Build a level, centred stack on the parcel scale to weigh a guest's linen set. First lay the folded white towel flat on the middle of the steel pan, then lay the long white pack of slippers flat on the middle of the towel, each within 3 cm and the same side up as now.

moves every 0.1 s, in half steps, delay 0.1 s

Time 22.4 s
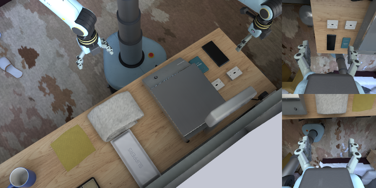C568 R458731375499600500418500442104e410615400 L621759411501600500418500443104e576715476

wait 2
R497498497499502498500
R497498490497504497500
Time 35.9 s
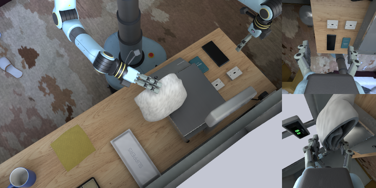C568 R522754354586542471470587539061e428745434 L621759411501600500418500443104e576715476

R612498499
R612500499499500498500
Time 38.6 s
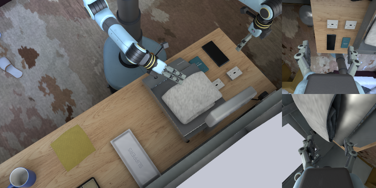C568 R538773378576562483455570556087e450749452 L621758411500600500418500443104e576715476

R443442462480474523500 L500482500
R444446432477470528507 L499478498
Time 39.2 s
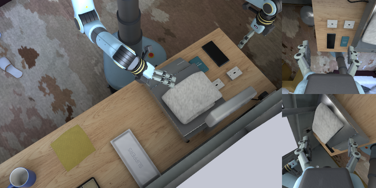C568 R519756356559579487422561516103e443740424 L621751411501600499418500443104e577713475

R437466409472466532500 L498468501
R436474407472468532500 L500470500
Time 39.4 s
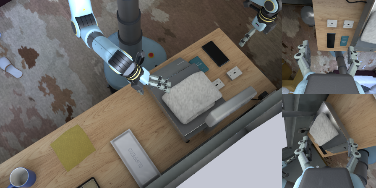C568 R513752346552584486415552499103e443735415 L621747411501600499418500443104e577712474

R436478407471468530500 L501474502
R438480406471468530500 L500476503
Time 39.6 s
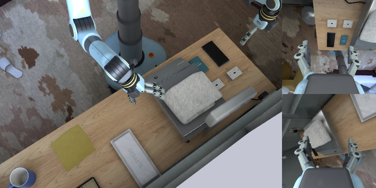C568 R506750336544588483411542484103e442730409 L621744411501600499418500443104e577711474

R438482406469468532500 L498480501
R438484406469468532500 L500484500
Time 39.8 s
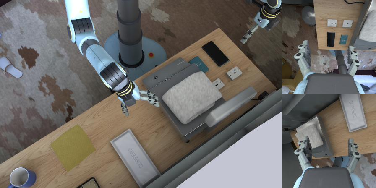C568 R501749329538590480409532472103e443727406 L621743411501600499418500443104e578711474

R437486409471468530500 L500490500
R443490415472470529500 L500492500
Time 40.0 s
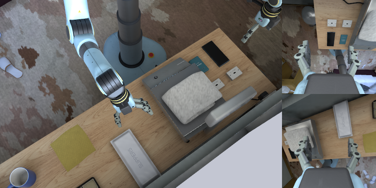C568 R492747316529592473412515455103e443720399 L621741411501600500418500443104e578710473

R457496434477478522500
R471498454483484517500
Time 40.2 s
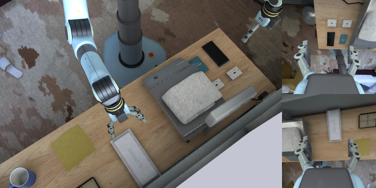C568 R487746308524592469416503446103e443717396 L621741411501600500418500443104e578710473

R486500478489492509500
hold
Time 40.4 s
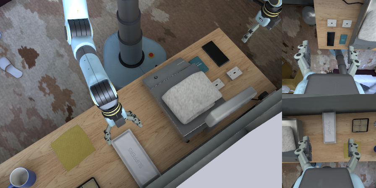C568 R485746305522592466418498443103e444715395 L621741411501600500418500443104e578710473

R500500503
hold
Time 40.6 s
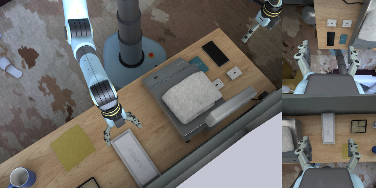C568 R485746305521591465418498443103e444716396 L621741411500600500418500443104e578710473

R500500500
hold
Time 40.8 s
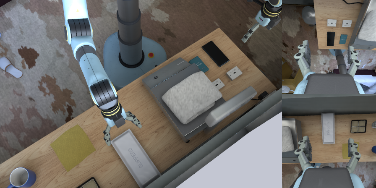C568 R485746305521591465418497443103e444716396 L621741411500600500418500443104e578710473

R500502500 L500502503
R500510503e500510500 L500508503e500512500
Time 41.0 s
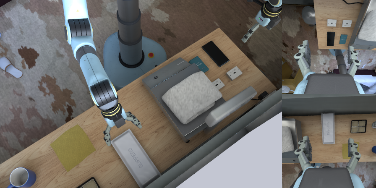C568 R485746305521591465418498443103e444716396 L621741411500600500418500443104e578710473

R500520503e500522500 L498520501e500522500
R500532500e502534499 L500532500e500534500
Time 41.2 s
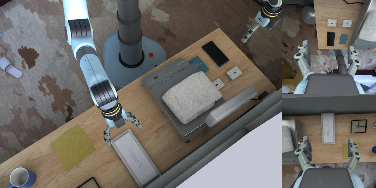C568 R485749306521591465418498443103e444718396 L621743411500600500418500443104e578712473

R500540500e502540499 L500542500e500542500
R500550500e500546500 L500550500e498546501
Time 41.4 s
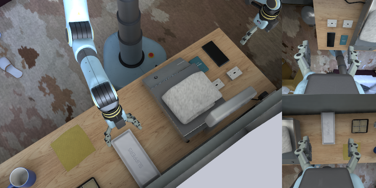C568 R485753305521591465418498443103e444722396 L621748411500600500418500443104e578717473

R500552500e501546502 L498550501e498546501
R498546501e500544500 L498546501e500544500
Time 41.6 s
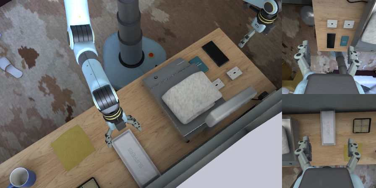C568 R485758305521591465418498443103e444725396 L621752411500600500418500443104e578719473

R498536501e500542500 L500538500e502542499
R498536501e500542497 L500538500e502542499
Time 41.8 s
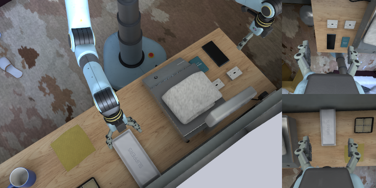C568 R485764305521591465418497443103e443732396 L621758411500600500418500443104e578726473

R501540502e502542499 L500540500e502544499
R501544502e502544499 L500544500e500544500
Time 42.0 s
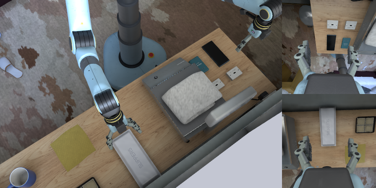C568 R485768305521591465418498443103e443737396 L621762411500600500418500443104e578731473

R500540500e502542499 L500540500e502544499
R498540501e500542497 L498542501e502544499
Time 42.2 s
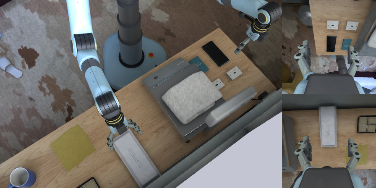C568 R485773305521591465418497443103e443741396 L621767411500600500418500443104e578736473

R498538501e500542497 L498542501e502542499
R498540501e499542498 L500546503501500502500e502542499
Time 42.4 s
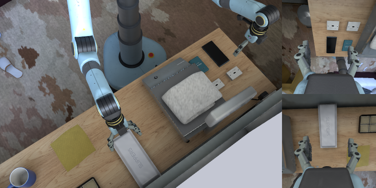C568 R485777305521591465418498443103e443746396 L621772411500600500418500443104e578741473

R500540500e500542497 L500548503e502542499
R501538502e500542497 L500548503e502544499
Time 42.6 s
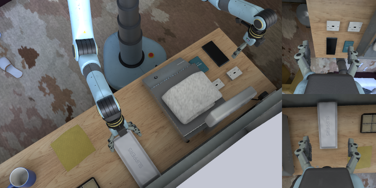C568 R485780305521591465418498443103e443748396 L621776411500600500418500443104e578743473

R501536502e500542497 L498546501501500502500e500544497
R498540501e500544497 L498550501e500544497
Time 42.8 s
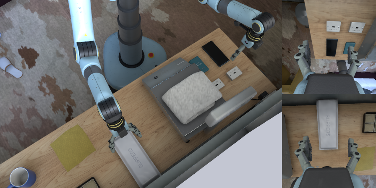C568 R485786305521591465418497443103e443755395 L621782411499600501418500443104e578750473

R498540501e500542497 L500548500e500544497
R498538501e500542497 L500546500503500500500e500544497
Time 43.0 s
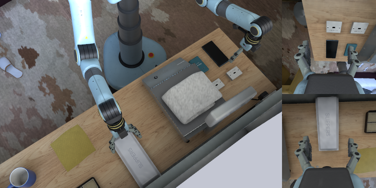C568 R485790305521591465418498443103e443760395 L621788411499600501418500443104e578755473

R498534501e499542496 L500544503e500544497
R500528500e500540494 L498538501e502544499
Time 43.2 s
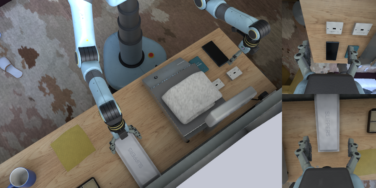C568 R485794306521591465418498443103e443765395 L621793411499600502418500443104e578759473

R500514500e500528494 L498522501e502532499
L498508501
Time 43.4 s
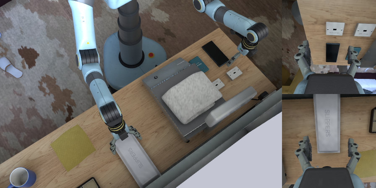C568 R485796305521591465418498443103e443768394 L621796411499600502418500443104e578763472

hold
hold
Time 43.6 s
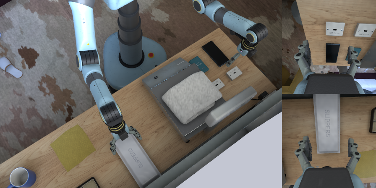C568 R485796305521591465418498443103e443768394 L621796411499600502418500443104e578764472

hold
hold
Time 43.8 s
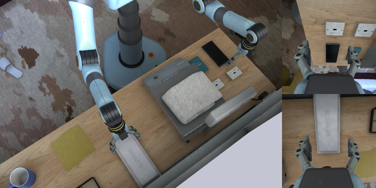C568 R485796305521591465418498443103e443768394 L621796411499600502418500443104e578764472

R513514481
R527526461502502499500
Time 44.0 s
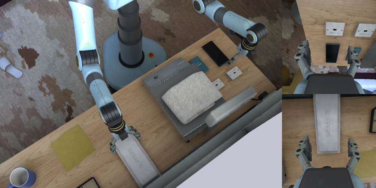C568 R486797304521591465418498443103e444767394 L621796411499600502418501443104e578764472

R538538446503502497500
R538544446
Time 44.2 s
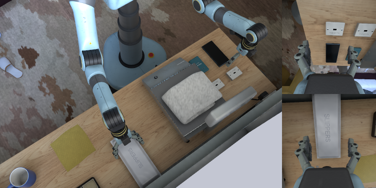C568 R490801298522592467417499444103e450762391 L621796411499600502418501443104e578764472

R527544467500500497500
R511544488
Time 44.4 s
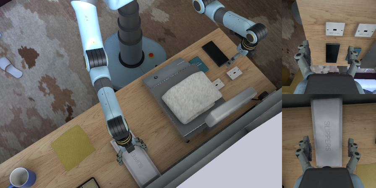C568 R493805294522592467418500443103e453758389 L621796411499600502418501443104e578764472

R502542499
R500538500
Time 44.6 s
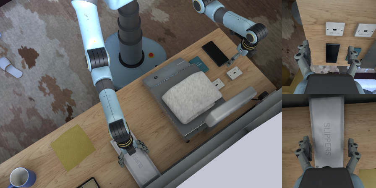C568 R493811294523592467417500444103e456755388 L621796411499600502418501443104e578764472

R500522500
R500508500
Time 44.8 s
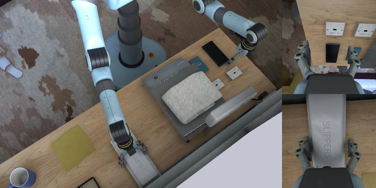C568 R493814293523592467418500443103e456755388 L621796411499600502418500443104e578764472

hold
R498498501500502500460
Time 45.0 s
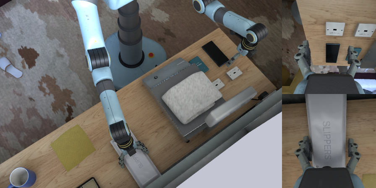C568 R493814293523592467418500443103e456755388 L621796411499600502418500443104e578764472

R498498501500502500460
R500500500498500501460
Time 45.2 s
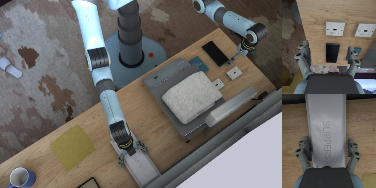C568 R493814294523592467417500444097e456755388 L621796411499600502418500443104e578764472

R500500500498500501463
R500500500500500500500
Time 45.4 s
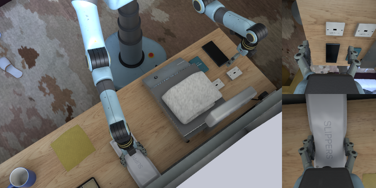C568 R494814293522591466417500444075e456755388 L621796411499600502418500443104e578764472

R498502501 L500500500
hold
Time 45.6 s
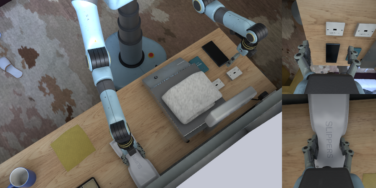C568 R494814293523591467417500444064e456755388 L621796411499600502418500443104e578764472

hold
hold
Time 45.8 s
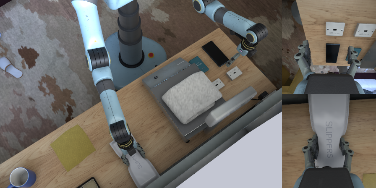C568 R494814294523591467417500444064e456755388 L621796411499600502418500443104e578764472

R498500501500500500495
hold
hold
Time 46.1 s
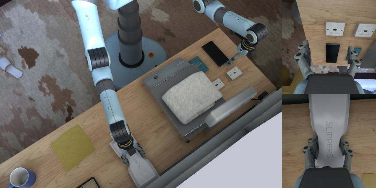C568 R493814294523591467417500444063e456756388 L621796411499600502418500443104e578764472

R500502500
hold
hold
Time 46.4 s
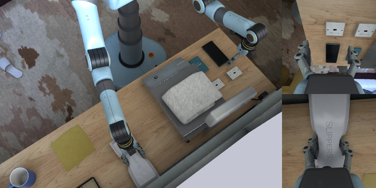C568 R494814294523591467417500444063e456755388 L621796411499600502418500443104e578764472

hold
R497474503
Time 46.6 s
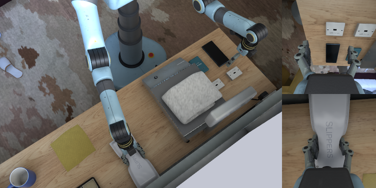C568 R494814294523591467417500444063e456755388 L621796411499600502418500443104e578764472

R495446507
R484422521
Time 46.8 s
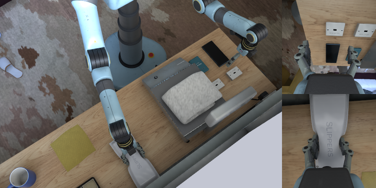C568 R493809294522591466417500444063e455757389 L621796411499600502418500443104e578764472

R473406539
R465402551
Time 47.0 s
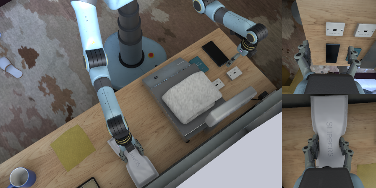C568 R490799298522591466417500444063e450762391 L621796411499600502418500443104e578764472

R465408554
R470426544
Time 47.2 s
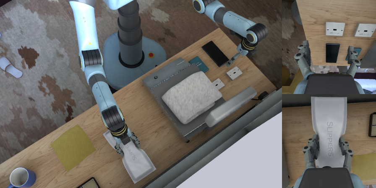C568 R486789304523591466417500444062e444764392 L621796411499600502418500443104e578763472

R478446532
R490470516
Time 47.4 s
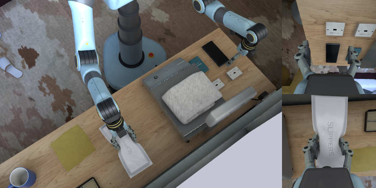C568 R484784307523591466417500444062e442765392 L621796411499600502418500443104e578763472

hold
hold
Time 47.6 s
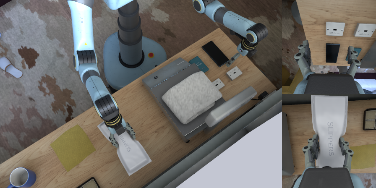C568 R484782308523591467417500444062e441765392 L621796411499600502418500443104e578764472

hold
hold
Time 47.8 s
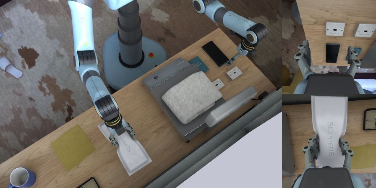C568 R484782308523592467417500444062e441764392 L621796411499600502418500443104e578764472

hold
R498496501
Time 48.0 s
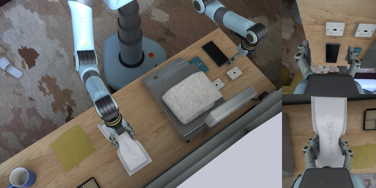C568 R484782308523591467417500444062e441764392 L621796411499600502418500443104e578764472

hold
hold
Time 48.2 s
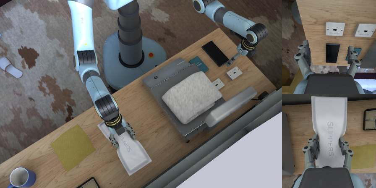C568 R484782308523591467417500444062e441764392 L621796411499600502418500443104e578764472

hold
hold
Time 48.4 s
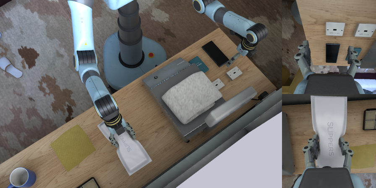C568 R484782308523591467417500444062e441764392 L621796411499600502418500443104e578764472

R501488502e502492499 L500490500e502490499
R500472503e501476502 L500474500e500474500
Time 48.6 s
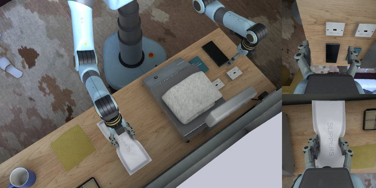C568 R484781308523591467417500444062e441764392 L621795411499600503418500443104e578763472

R498456501e501458502 L500456503e501458502
R498448501e503450500 L500448503e501450502
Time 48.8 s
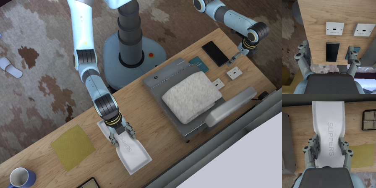C568 R484777308523591466417500444062e441760392 L621791411499600502418500443104e578759472

R501448502e503452500 L498450501e500450500
R501454502e501454502 L500456500e500452500
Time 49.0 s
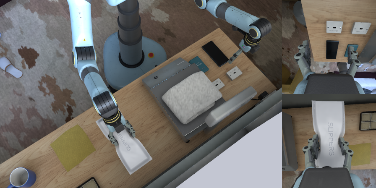C568 R484771308523591466417500444062e441754392 L621785411499600502418500443104e578753472

R498466501e501458504 L500466500e500456503
R498484501e498474504 Le500472503
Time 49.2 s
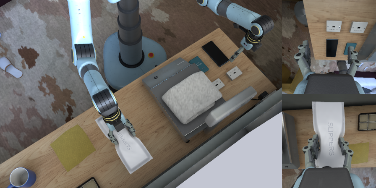C568 R484767308523591467417500444062e441750392 L621781411499600502418500443104e578748472

hold
hold
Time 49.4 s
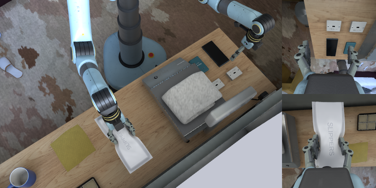C568 R484767308523591467417500444062e441749392 L621781411499600503418500443104e578747473

hold
hold
